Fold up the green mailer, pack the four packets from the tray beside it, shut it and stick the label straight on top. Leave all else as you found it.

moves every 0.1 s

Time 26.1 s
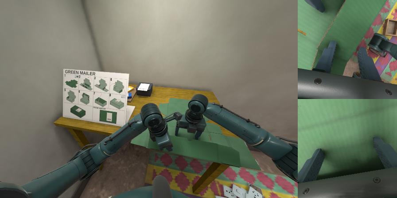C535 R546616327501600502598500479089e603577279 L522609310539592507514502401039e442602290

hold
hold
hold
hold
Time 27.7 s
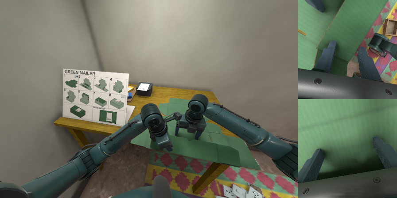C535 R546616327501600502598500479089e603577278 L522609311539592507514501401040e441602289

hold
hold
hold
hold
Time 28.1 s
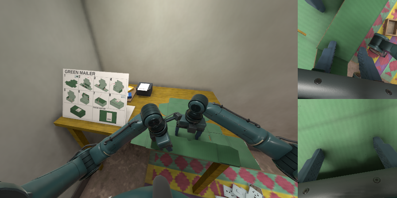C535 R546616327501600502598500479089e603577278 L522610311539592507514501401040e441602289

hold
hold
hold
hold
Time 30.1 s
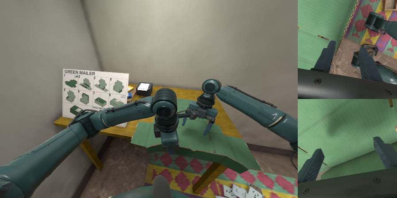C536 R553601326478593471582502443090e608562280 L520595302519598500495501400042e442574309

R534487499472532514500e514491489 L520499541499514500500e505470511
R536489499472532515500e512498488 L520504540499513499500
R536490499472532515500 L514520528499508499500
R535491499472532514500 L507535515500503500500
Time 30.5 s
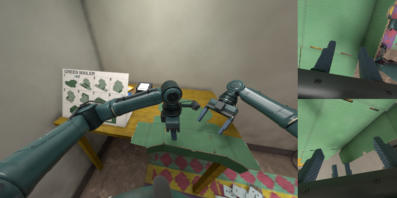C536 R569596326440567456547484413090e613561275 L527600316519598495480499402042e445566312

R535491499472532514500 L502544505
R535491499472532514500 L500545500
R536491499472532514500 L499536498
R536492500472532514500 L499523497501500499500
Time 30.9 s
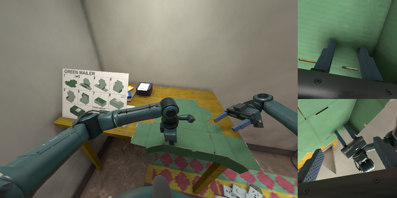C536 R585592325410534472509451413090e618564268 L528616316519598496480500402042e444575309

R535495504472532515500 L500510498503500499500
R533502510472532515500 L499510498505500500500
R527511517472532514500 L499510498510500499500e494509496
R520517523473531513500e500523483 L499511498514500498500
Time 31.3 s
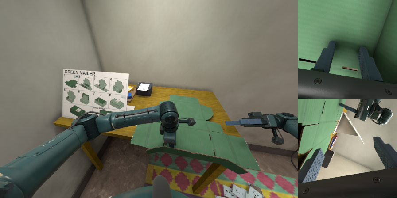C535 R598594331401509510487419443090e621569260 L528616317522597509480513403042e442576308

R516521526478525511500e492526493 L499511499516500497500
R512523525484518508500e488520505 L499511499516500497500
R506515517491510504500 L500511499515500497500
L500512499512500498500
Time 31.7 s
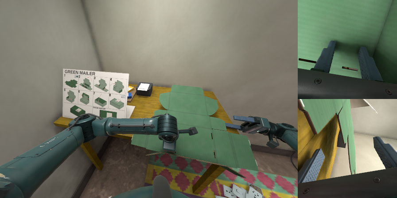C535 R602601339405503531486408464090e617577260 L528615316527592530481535408042e439577308

L500512500506500499500
R500501501500500500500
hold
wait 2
R501502501
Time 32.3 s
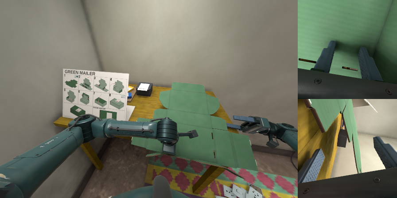C535 R602601339405503532485408464090e617577260 L528615316528589536482542411042e439577308

R501502502
hold
R500501502
hold
hold
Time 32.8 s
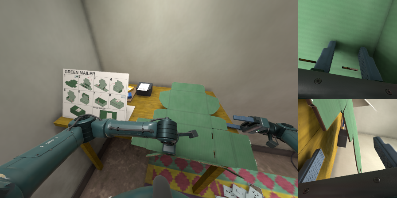C535 R602601340405503531485408464090e617577261 L528615316528589536482541411042e439577308

R481501505499496499460e496506501
R461500509499491497460
R453500510498490497460
R457500510498491497460
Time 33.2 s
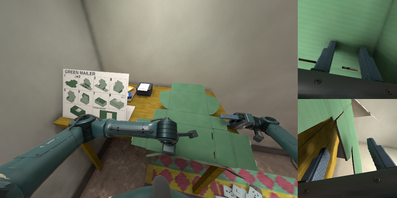C535 R586601343402507520486408465064e615580262 L528615316528589536482541411042e439577308

R470501507499494498460
R484501504500498499464
R494501502
hold
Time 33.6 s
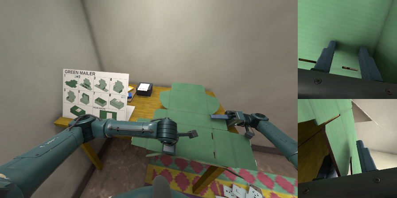C535 R579601344402509516486408464028e613581264 L528615316528589536482541411042e439577308

hold
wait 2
R501502501
R501501501500500500476 L500512500499500500472
R500500501
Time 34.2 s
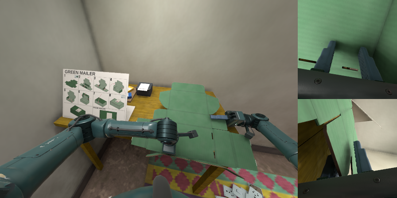C535 R579601344402509516486408464020e613581264 L528615316528589536482542411042e439577308

R500499501
R500500501501500500500
L499506504
R500501501502500500500 L497498502
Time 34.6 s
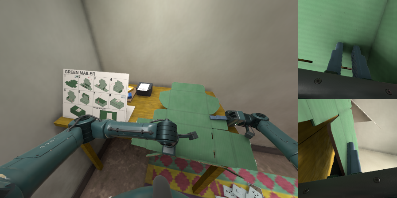C535 R579600344402509516486408463003e613581264 L527616315528590535481541411016e438578308

R500499500507500499500 L493490500
R500498499515500498500 L491482497
R500499497523499497500 L489482497496495496500
R501500495529498496500 L487484501489485488500
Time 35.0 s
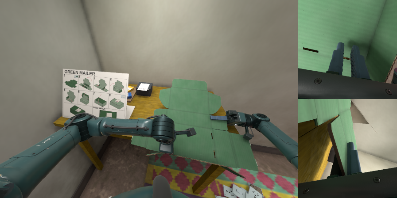C535 R579599343402507517485418445003e613582262 L524610314529590534485539409014e435576308

R501502493532497495500 L484488504484478482500
R500504491533497494500 L483491507483476480500
R499506488533497493500e505504488 L483493509483475480500
R500507486533497492500 L483494509482475481500
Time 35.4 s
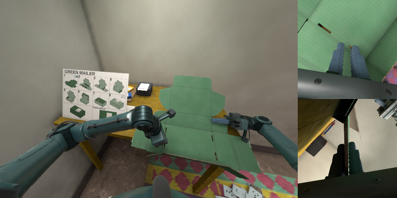C536 R579600339402506517482453413007e614584257 L516605316544586524527513405014e421583301

R500508486531498491500 L483494510482476481500
R500508487527498490500 L484495511483476480500
R500507489521498491500 L484497513483476480500
R500505493515499493500 L485498514483476480500
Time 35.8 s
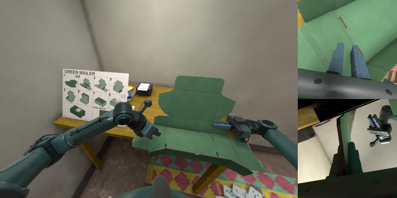C535 R579602334402509518481492402005e616585251 L509602322561576521558475423014e409589291

R500504496509500496500 L486500515483476480500
L487502516483476481500
L488503518483476481500
R501504500500500498500 L490503518483476480500
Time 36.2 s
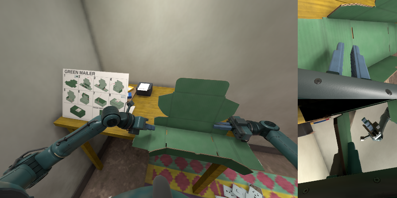C535 R579602333402510519481500402004e617586249 L503602329573562527567439458014e402596279

L490504518483475480500
L489505518483475481500
L492504514486481485500
L496502507
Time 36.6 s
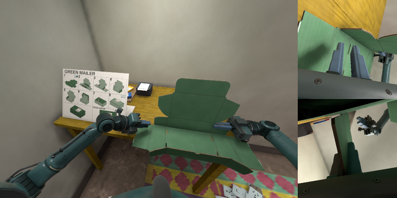C535 R579602333402511519481500402003e617585249 L498604336577550539555416498014e402602269

hold
L501500500500500500500
L501500500
hold
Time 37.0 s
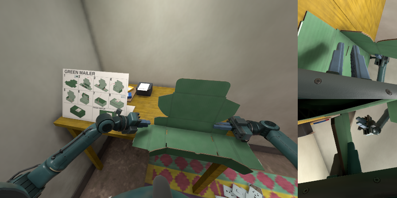C535 R579602333402511519481500402003e617585249 L498604336577549540553415500014e402602268

L501502511500496500500
L503504529500487500500
L511505539500486500500
L523505537
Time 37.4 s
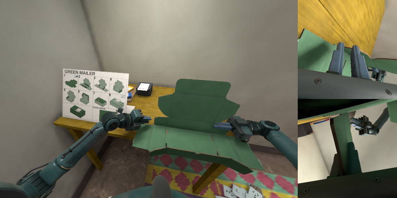C535 R579602333402511519481500402003e617585249 L500605347571549550553415507014e409605272

L532505524500501500500
L536504506501506500500
L525502489500510500500
L504501477499512500500
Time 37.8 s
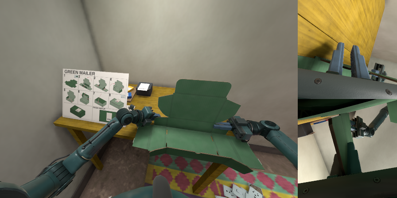C535 R579602333402511519481500402003e617585249 L513607350575549545553415503014e419605279

R500504501 L493500471499512500500
L496501470499510500500
L504501472498508500500
L509501475498507501500
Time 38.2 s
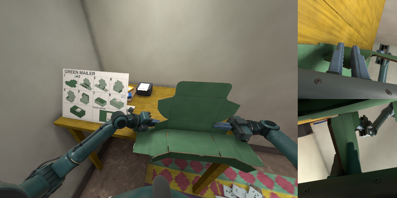C535 R579602333402511518482500402003e617585249 L512607338581550532553415497014e413605276

L514501479501507507500
L520501483506508517500
L523501487509508526500
L523500492512507531500
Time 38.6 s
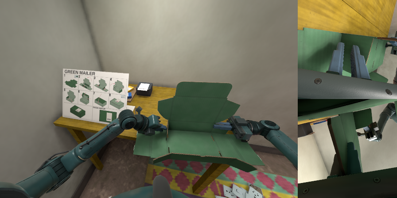C535 R579602333402511518482500402003e617585249 L520607330571565527570431484014e420602284

L523500498513506531500
L525500503511506528500
L524499508508504521500
L520499513504502510500
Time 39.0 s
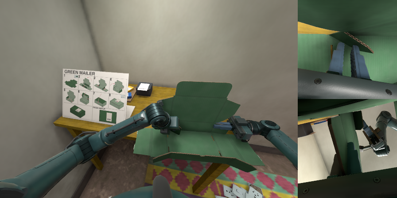C535 R579602333402511519481500402003e617585249 L530607330542583536590468469014e439592298

L514500513
L510500511
L507500509
L505500508
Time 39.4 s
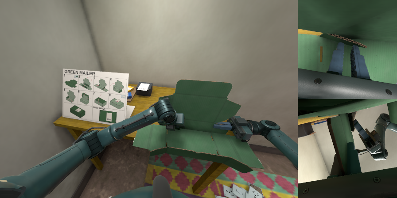C535 R579602333402511519481500402003e617585249 L535607335540584536590470468014e445589300

L503500505
hold
hold
hold
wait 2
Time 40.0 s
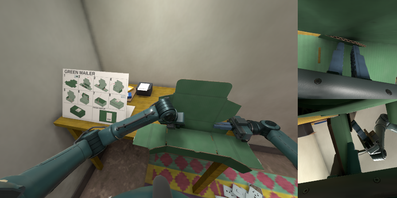C535 R579602333403511519481500402002e617585249 L536607336541584536590470468014e445589300

L491501491
L482501483499501498500
L476502486494499486500e460517484
L473502493488495473500e446525471
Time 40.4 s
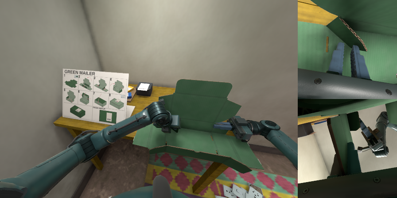C535 R579602333402511519481500402002e617585249 L529607331548581533587461470014e436593297

L471501500485493465500
L473498504485494466500
L476485493488499487500
L479472477492505510500
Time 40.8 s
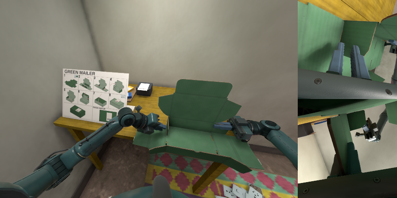C536 R579602333403512519481500402002e617585249 L517605330575563522566426488014e416601283

L482468468495509520500
L483472464495510523500
L488482458492510523500
L493492453489510524500e522472529
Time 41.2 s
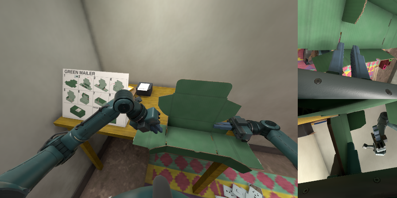C535 R579602333403512519481500402002e617585249 L510593314554584506583447483014e420589296

L494498451487511524500e520464530
L494503453487511523500e516460528
L496519466494507516500e504469518
L497536481502504508500e494486505
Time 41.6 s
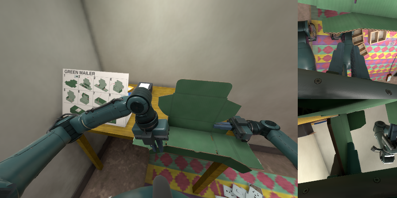C535 R579602333402511519481500402002e617585249 L508596295527596487593471477014e425575307

L498546493506502503500e490505495
L498546503508501500500
L488531519
L480514533
